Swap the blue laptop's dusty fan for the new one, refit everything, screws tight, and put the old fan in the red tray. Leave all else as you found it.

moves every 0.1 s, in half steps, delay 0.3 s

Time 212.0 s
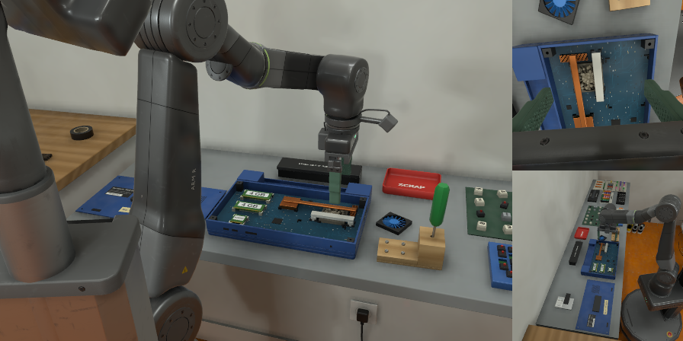C528 R537629464500600500466500406110e473530411

R491522502
R489522502500500500460
R491522502500500500460
R491522502500500500466
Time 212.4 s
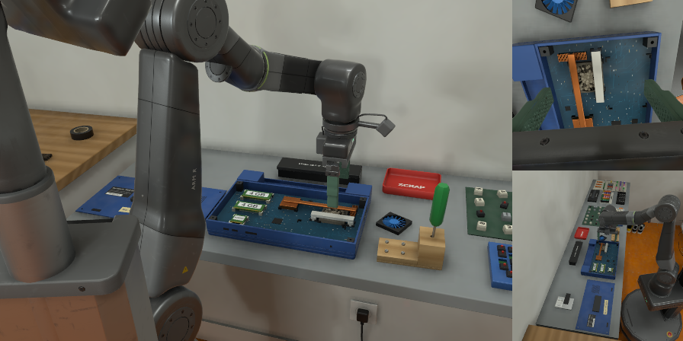C528 R536632465500600500466500406106e473531412

R492522500
R494522501
R496522501
R496522501
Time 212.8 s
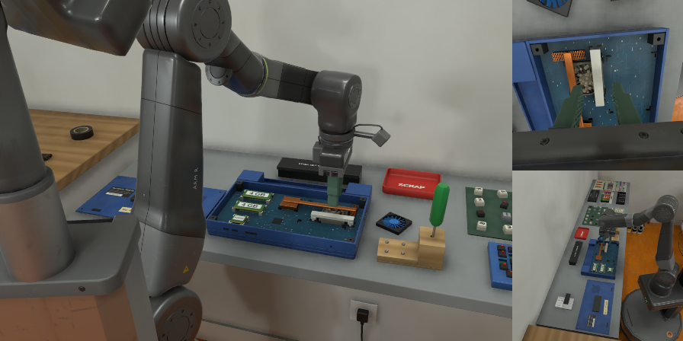C528 R534637465500600500466500406032e474531414

R496522499
R498522500
R498520500
R498518500
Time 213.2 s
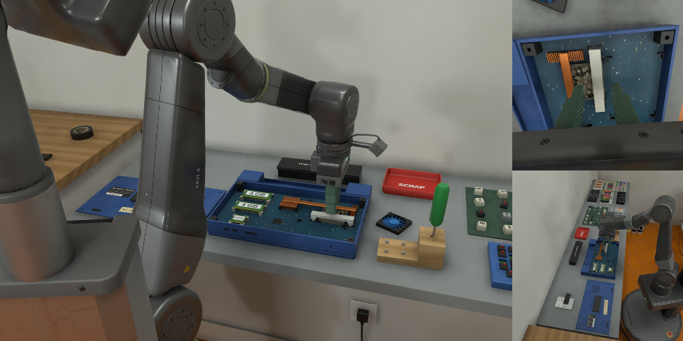C528 R533642466500600500466500406032e475532416

R499516498
R499510498
hold
hold
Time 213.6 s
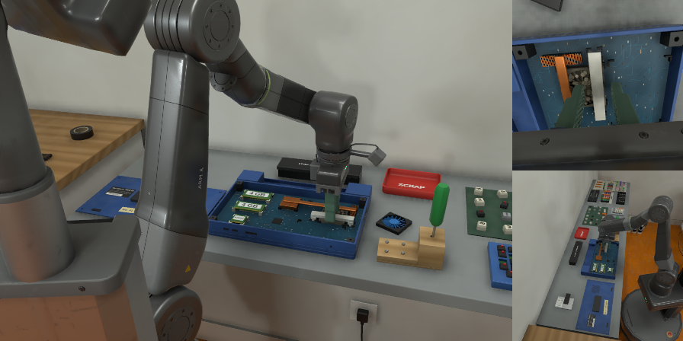C528 R533647466500600500466500406032e477533418

R498502500500502500468
hold
hold
hold
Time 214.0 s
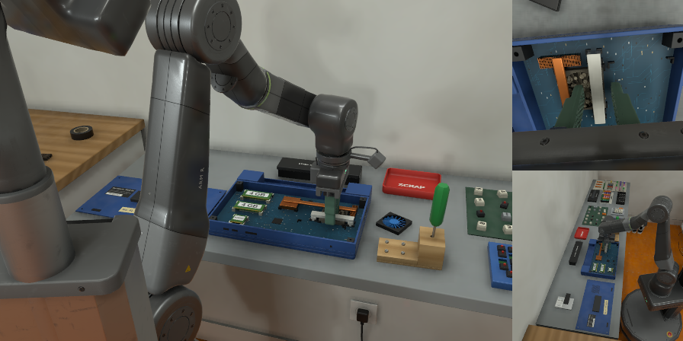C528 R533648466500600500466500406032e477533418

hold
hold
R499502498503500507500
R499500498507500522500
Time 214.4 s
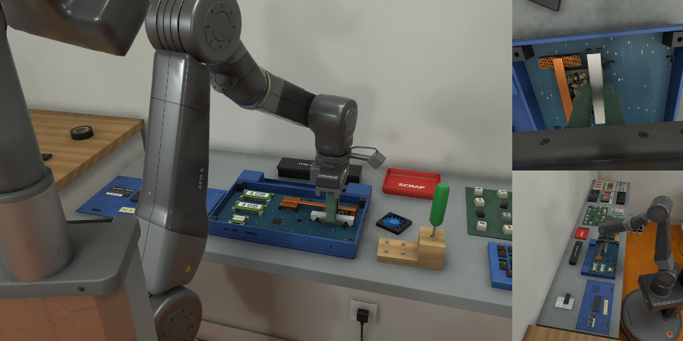C528 R533648466500600500466500406013e477533418

R499500498511500533500
R498502500512500536500
R498504500510500527500
R498506500505500514500
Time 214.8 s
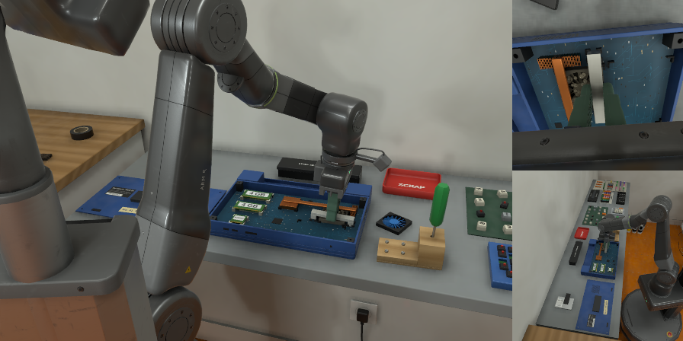C528 R533647466490599504466500406013e479534418

R498506500499500498500
R498504500492500482500
R498500500488500471500
R498496500487500466500
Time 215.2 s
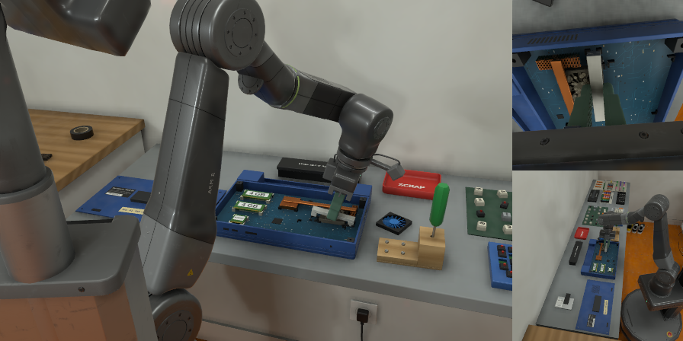C528 R533647466476597509466500406013e485536419

R499494498492500473500
R500496498497500487500
hold
hold
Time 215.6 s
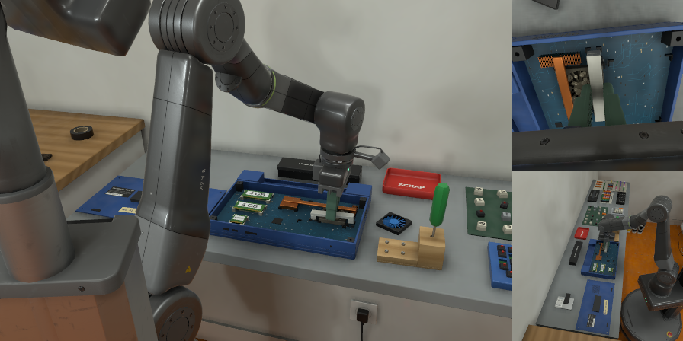C528 R533647466497600500466499406013e478534418

R500480498
R502456499
R504430501
R514416503500500502500
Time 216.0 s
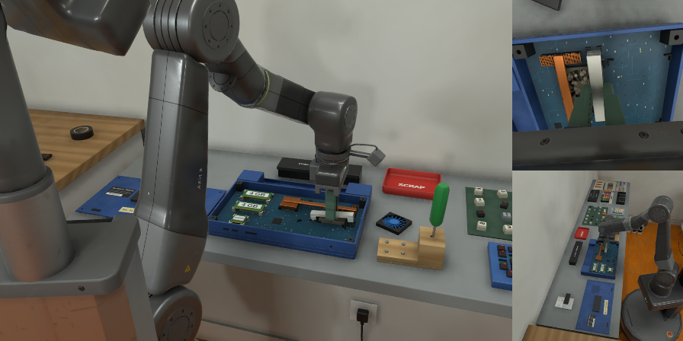C528 R533646466500600500466500406013e476533417

R544434512501500504500
R577462520
R596484527501498504500
R602494528503498505500
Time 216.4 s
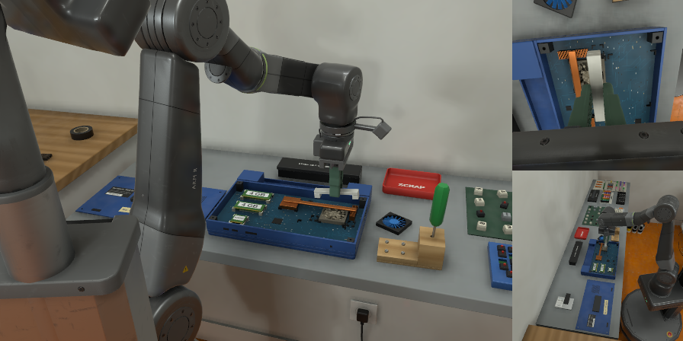C528 R535633466500600500466500406013e473531413

R602500528503500505500
R600500528501500504500
R600500528501500502500
R597508525503500503500
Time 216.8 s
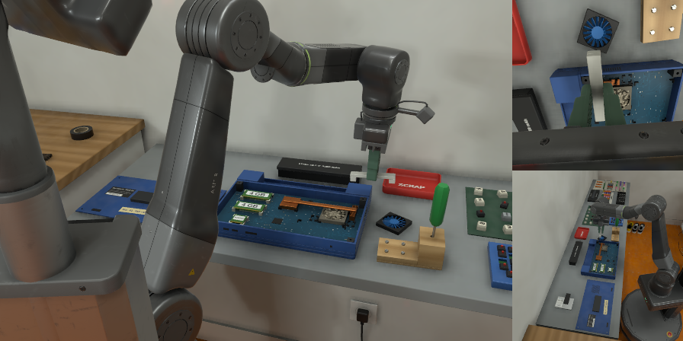C528 R558628473495600501466500406013e486537421

R575538520
R550572514501500502500
R523588507
R506588499
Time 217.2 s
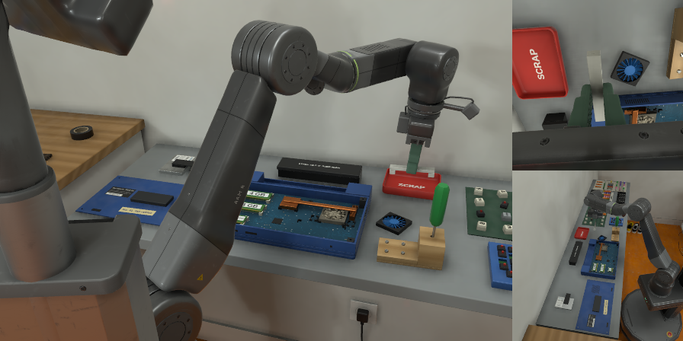C528 R580630479492600503466500406013e504550431

R499568498
R499544498
R497520497
hold
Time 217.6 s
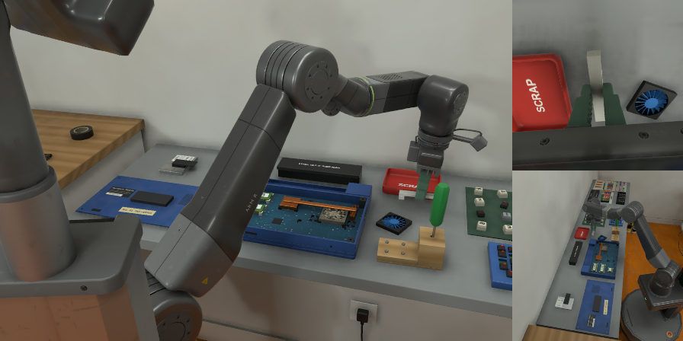C528 R585649481491600503466500406013e513559436

hold
R499500498500500500519
hold
hold
hold
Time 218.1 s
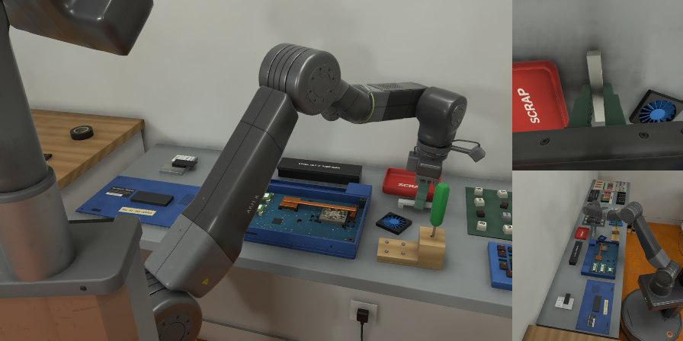C528 R584653481491600503466500406013e514561437

hold
hold
R498488500
R498470500
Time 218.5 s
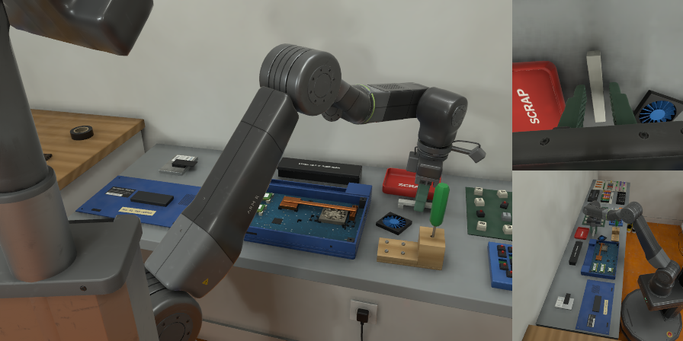C528 R585653481491600503466500406032e514561437

R496444499
R497418497
R479414495499500498500
R448426492
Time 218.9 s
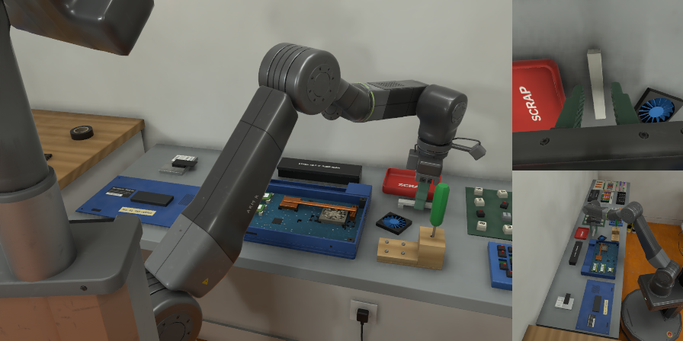C528 R585650481491600503466500406032e513560436

R418450489499500496500
R402474487497500493500
R395488486497500495500
R395492486499500496500
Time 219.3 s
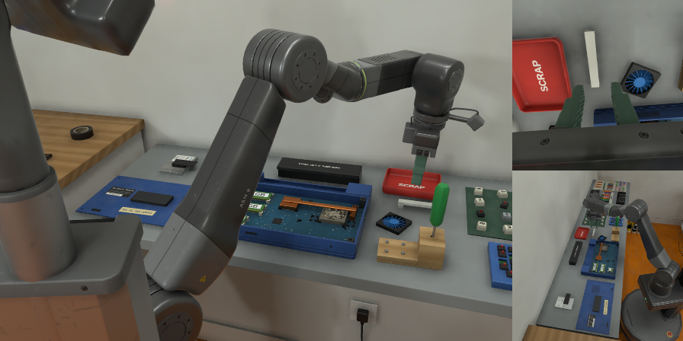C528 R581635480492600503466500406032e506552432

R398492486499500496500
R402492487497500495500
R418494489
R440496492499500498500
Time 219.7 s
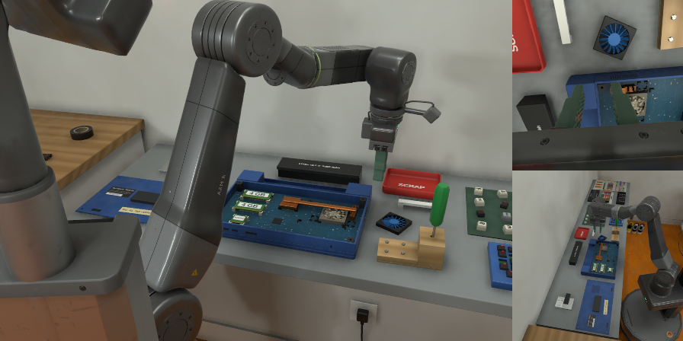C528 R560630477496600501466500406032e488539424

R466498496
R486498499
hold
hold
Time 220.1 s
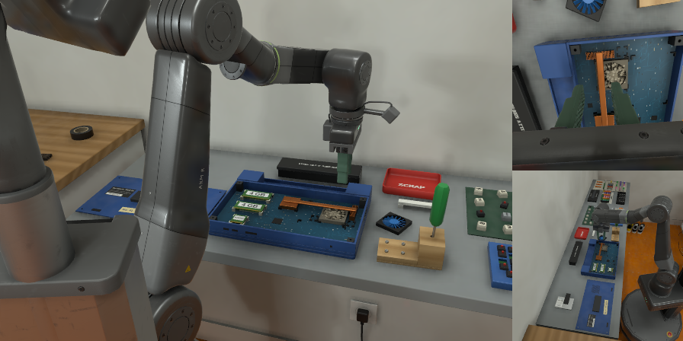C528 R541629475500600500466500406032e476533418

R494512501
R489528502
R485546505
R483558504
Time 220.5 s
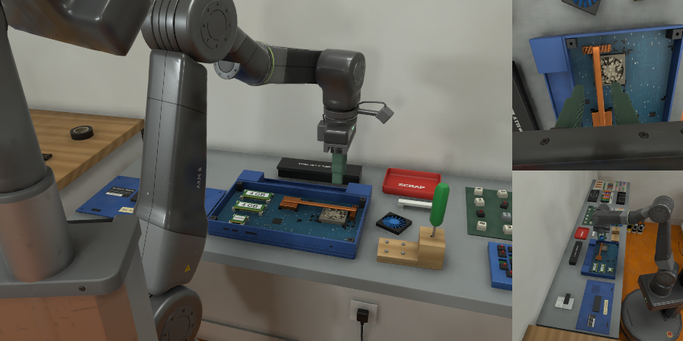C528 R538629475500600500466500406032e475533417

R487554503
R492544500
R496532499
R498520500
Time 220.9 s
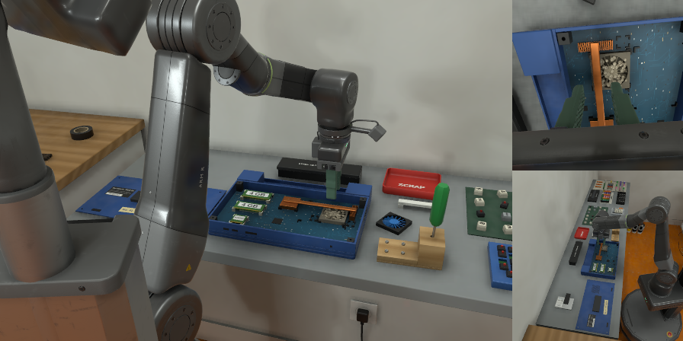C528 R535640476500600500466500406032e477534420

R498516500
R498514500
R499508498
hold
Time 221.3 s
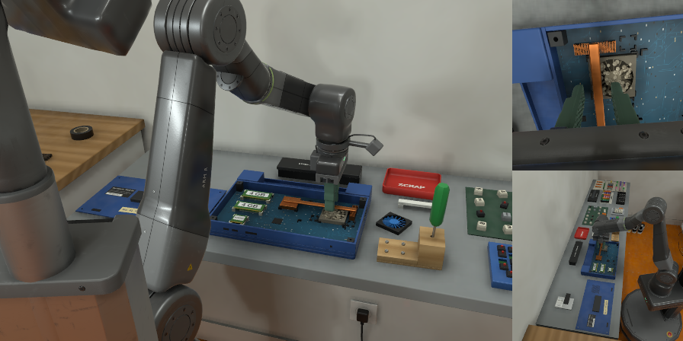C528 R534647476500600500466500406032e478536423

hold
R498502500500500500469
hold
hold
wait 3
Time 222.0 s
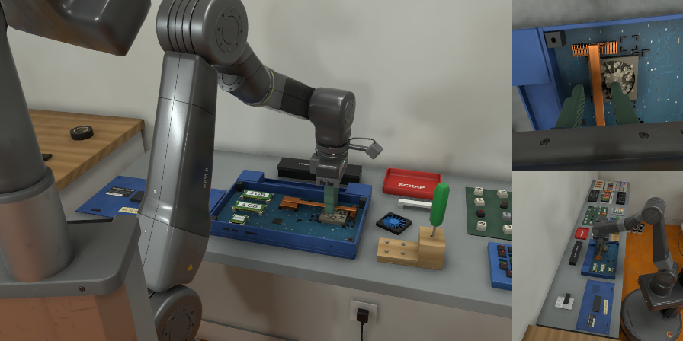C528 R534648476500600500466500406032e479536424

hold
hold
R499502498503500507500
R499500498509500523500
R499500498513500534500
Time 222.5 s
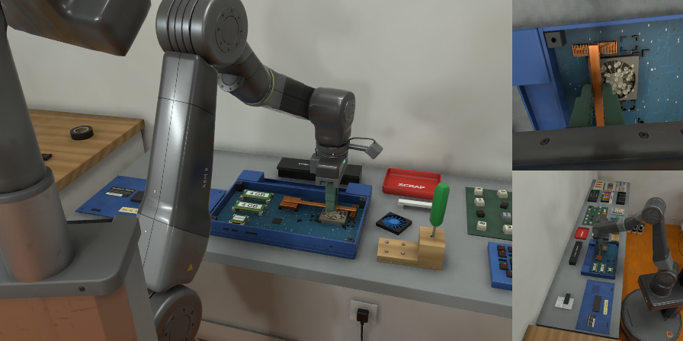C528 R534648476500600500466500406011e479536424

R499500498512500536500
R498500500510500527500
hold
R498500500499500498500
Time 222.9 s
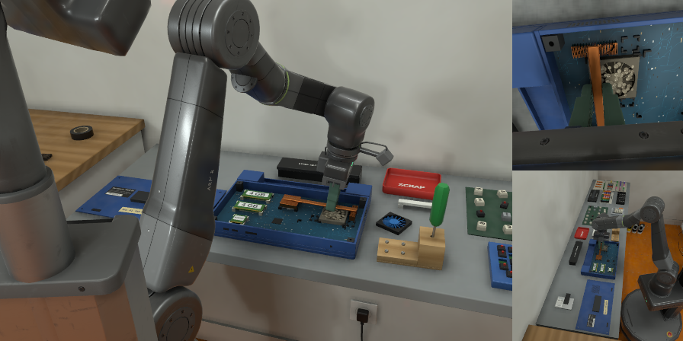C528 R534648476483598506466500406011e483537424

R496496499492500482500
R497494497489500469500
R499494498488500464500
R500496500490500473500
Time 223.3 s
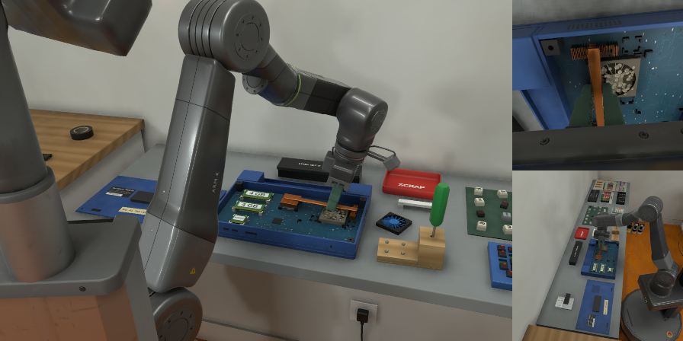C528 R534647476477597508466500406011e486538425

R500498500495500486500
hold
hold
R499480498
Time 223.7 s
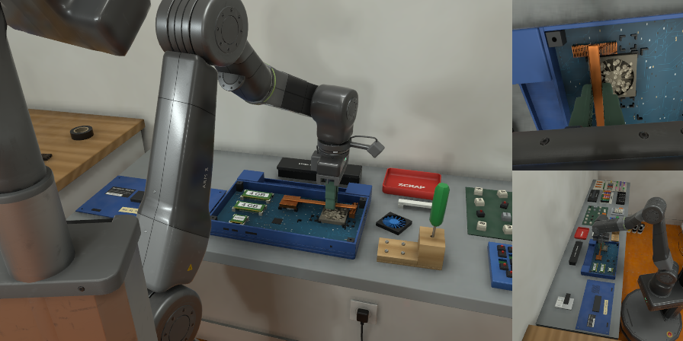C528 R534647476498600500466500406011e479536424

R498458500
R495432503
R489418510
R469432536
R449456562
